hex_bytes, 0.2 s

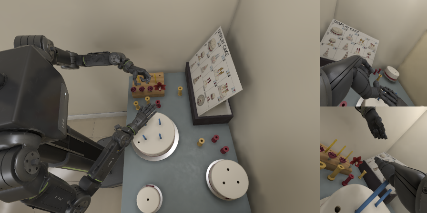R -134 795 349, 34 83 44, 50 -56 66, 24, tips 47 87 62, 22 121 81, 4 126 89, -15 122 82, -33 103 71. L -130 643 461, 24 38 -89, -97 4 -24, 14, tips 14 -21 90, 14 -58 92, 6 -37 62, -8 -34 55, -18 -33 50. Base. Camera 953, -6 89 46, 100 7 0

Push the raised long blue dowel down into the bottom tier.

80478F8A9800800800B6C8008008008008008008007E9810800800800800800800800800800800800800D34800800800800800800800800800800800800800800800800800800
